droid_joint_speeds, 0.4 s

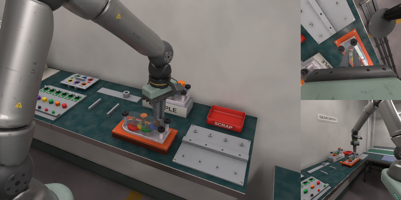R joints 43 22 -15 110 7 49 89, 309 -387 120, 0 0 -100, -50 87 0, 12. Torso joints 517. Base. Camera -342 -247 601, 83 -14 -54, -16 -99 0

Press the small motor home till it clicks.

[0.00, 0.05, 0.01, 0.03, 0.02, -0.07, -0.01, 0.90, -0.001, 0.000, 0.000, 0.000]
